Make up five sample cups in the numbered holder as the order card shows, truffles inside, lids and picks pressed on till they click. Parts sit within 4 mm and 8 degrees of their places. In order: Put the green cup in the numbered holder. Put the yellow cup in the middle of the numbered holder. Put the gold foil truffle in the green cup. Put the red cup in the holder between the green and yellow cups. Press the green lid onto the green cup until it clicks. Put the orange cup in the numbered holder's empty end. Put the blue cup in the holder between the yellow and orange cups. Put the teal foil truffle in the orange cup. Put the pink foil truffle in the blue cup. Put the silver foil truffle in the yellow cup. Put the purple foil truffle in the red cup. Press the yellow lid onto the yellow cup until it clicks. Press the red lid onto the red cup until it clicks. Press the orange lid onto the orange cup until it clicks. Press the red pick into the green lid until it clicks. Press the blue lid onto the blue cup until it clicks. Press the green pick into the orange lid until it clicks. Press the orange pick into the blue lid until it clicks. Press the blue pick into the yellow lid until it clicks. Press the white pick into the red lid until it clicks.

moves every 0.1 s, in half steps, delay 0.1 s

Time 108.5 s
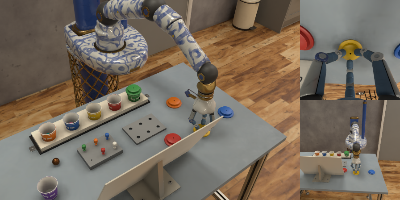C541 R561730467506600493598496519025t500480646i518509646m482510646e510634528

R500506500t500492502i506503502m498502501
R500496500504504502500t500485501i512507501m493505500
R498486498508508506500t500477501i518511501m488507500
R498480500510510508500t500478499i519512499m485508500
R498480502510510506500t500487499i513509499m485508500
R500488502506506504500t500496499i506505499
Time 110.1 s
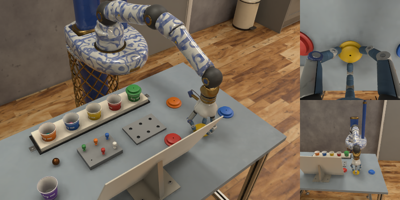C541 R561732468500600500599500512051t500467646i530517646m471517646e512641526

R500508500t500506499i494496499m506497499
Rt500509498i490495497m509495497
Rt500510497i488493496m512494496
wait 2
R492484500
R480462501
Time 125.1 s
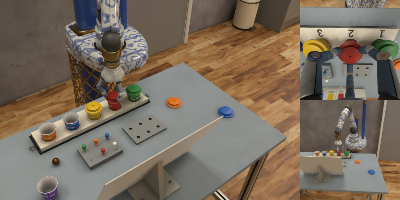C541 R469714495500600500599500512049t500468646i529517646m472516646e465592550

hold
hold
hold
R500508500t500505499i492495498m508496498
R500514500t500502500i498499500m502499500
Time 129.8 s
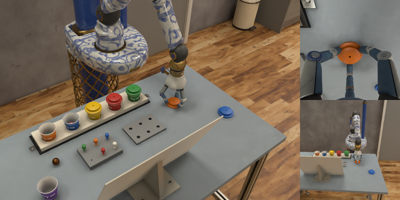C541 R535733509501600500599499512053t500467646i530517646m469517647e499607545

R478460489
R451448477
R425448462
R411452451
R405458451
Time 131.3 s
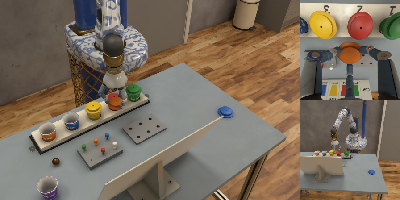C541 R470707477501600500599499512053t500467646i530517646m469517647e465596542

R399504449e467524463
R397506447
R397506447
R399504449
R399504449498502502500
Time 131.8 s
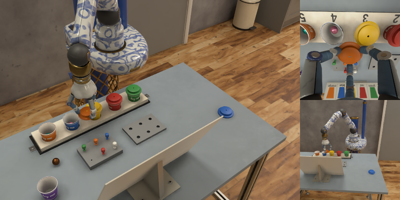C541 R443709463501600500599499512053t500467646i530517646m469517647e456603532

R397506447
R399506447
R403506451
R419504460
R439504468
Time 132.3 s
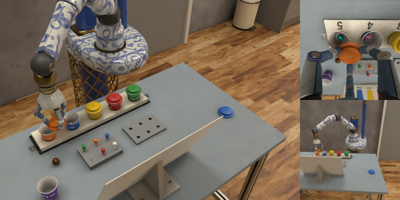C541 R417710451501600500599499512053t500467646i530517646m469517647e443615522

R468502483
hold
R500498500
hold
R500502502
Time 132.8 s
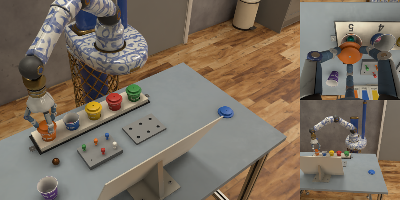C541 R411710447500600500599500512053t500467646i530517646m469517647e438620519

R496512516
R489522528
R489522522
R496518508
R502516500
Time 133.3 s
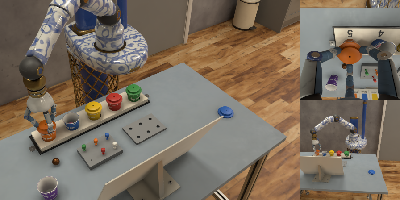C541 R409714451500600499599500512053t500467646i530517646m469517647e438619520

R502518500
R500518500
R500522500
R500526500
R500526500
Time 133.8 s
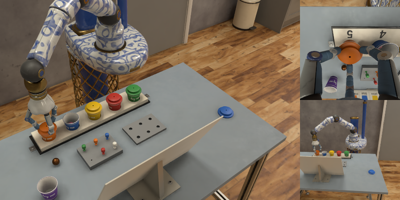C541 R410717451500600499599500512053t500467646i530517646m469517646e437620519

R500526500
hold
R500516500
R500506500
R500494500
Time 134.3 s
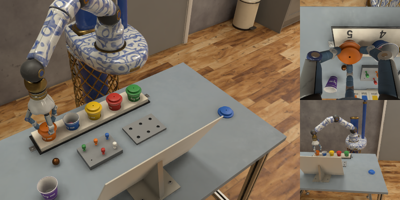C541 R410716451500600499599500512053t500467646i530517645m469517646e437620520

R500486500
R500484500
R500488500
hold
hold
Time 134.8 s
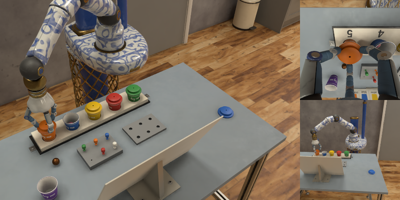C541 R410714451500600500599500512053t500467646i530517646m469517646e438619520

hold
hold
hold
R500508500m512494497
R500514500t500504499i492495498m509496498
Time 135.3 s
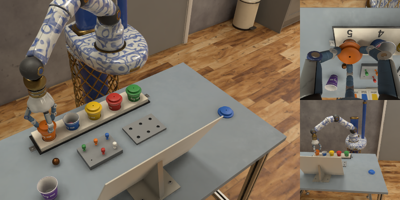C541 R410714451500600500599500512053t500467646i530517646m469517646e438619520

R500512500t500499500i498499500m503499499
R500506500t500495501i503502501m498502500
R500500500t500494500
Rt500495500i504502500m497503500
R498498500i502501500m499501500
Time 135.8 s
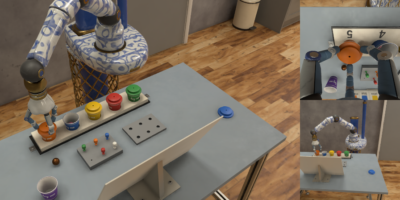C541 R410716451500600500599500512059t500462646i532519647m468518647e437620520

R498498500t500500501
R500498500t500501500
hold
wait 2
R504482498
R514466494500498500500
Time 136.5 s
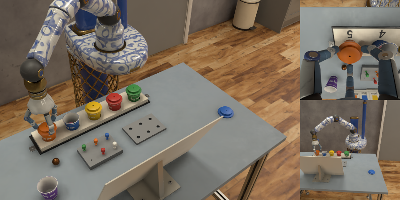C541 R410716451500600500599500512061t500462646i534519647m467519647e437619520

R544468485500494500500
R575482474502490500500
R591492469502488500500
R595496467500486500500
R593502469500486500500
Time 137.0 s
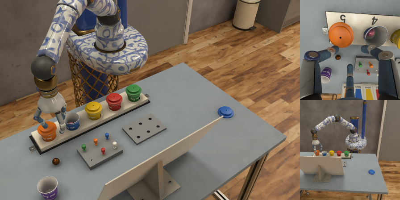C541 R423710446500600500598500518061t500462646i534519647m467519647e444618519

R595508467500486500500
R593516467500488500500
R593522469498488498500
R591526471498488498500
R585526470500488500500
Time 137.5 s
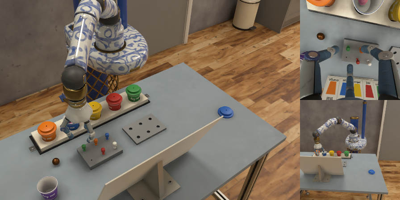C541 R448713437500600500595500530061t500462646i534519647m467519647e454624514

R569522476500490500500
R550516483498494500500
R526508493498496498500
hold
hold
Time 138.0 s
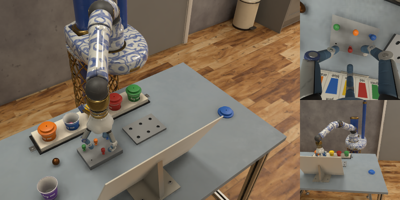C541 R464718432500600500593500537061t500462646i534519647m467519647e461632510

R500498500500500500500
hold
R500500500
R498502500t500502500i497499500m502499500
R500512500t500508500i492496500m507496500
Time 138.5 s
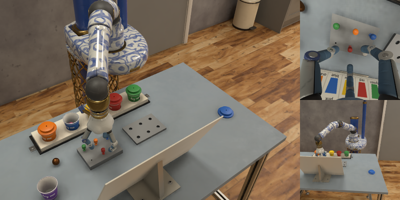C541 R464718432500600500593500537061t500462646i534519647m467519647e461632509

R500522500t500512500i489494500m510494500
R500526500t500512500i489494500m510494500
R500522500t500512500i489494500m510494500
R500520500t500512500i489494500m510494500
R500518500t500512500i489493500m511494500
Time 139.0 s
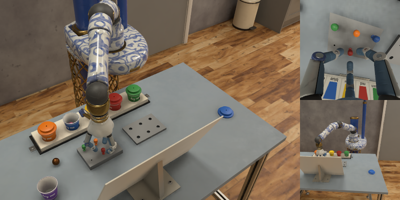C541 R464723432500600500593500537034t500476647i521513647m478513647e461634508

R500516500t500503499i496497498m504498498
R500512500t500512494i483490490m516491491
R500508500t500503500i497498500m503498500
R500504500t500507497i491495496m509495496
R500504500t500517490i478488485m521488486
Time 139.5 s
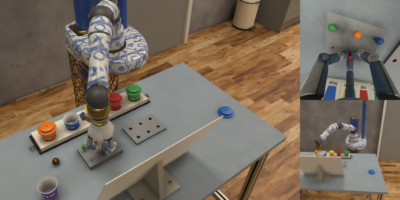C541 R464726432500600500593500537010t500487645i511506645m488507645e461636508

Rt500527481i467481470m532481472
Rt500525484i469482473m530482475
Rt500525483i468482472m531482473
Ri468481471m531482472
hold
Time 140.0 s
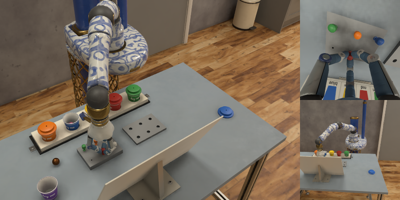C541 R464726432500600500593500537008t500489645i510506645m489507645e461636508

R500502500
R500494500
R500482500
R502462506
R505448518500502500500e511458520
